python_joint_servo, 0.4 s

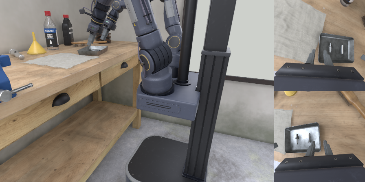R joints 3 21 14 90 -13 49 -2, 553 -163 962, 36 29 -89, 27 -94 -20, 28. L joints -31 22 1 99 -38 48 68, 501 46 962, 46 -6 -89, 26 -95 20, 28. Torso joints 399. Camera -168 919 1106, 37 -85 -38, -92 -40 1
right.servo_j([0.061, 0.372, 0.239, 1.564, -0.229, 0.860, -0.036])
right.gripper.move(0.028)
left.servo_j([-0.537, 0.390, 0.014, 1.734, -0.665, 0.837, 1.186])
left.gripper.move(0.028)
torso.move(0.399)

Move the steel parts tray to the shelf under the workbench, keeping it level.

right.servo_j([0.057, 0.401, 0.232, 1.567, -0.238, 0.828, -0.030])
left.servo_j([-0.534, 0.420, 0.002, 1.734, -0.679, 0.808, 1.206])
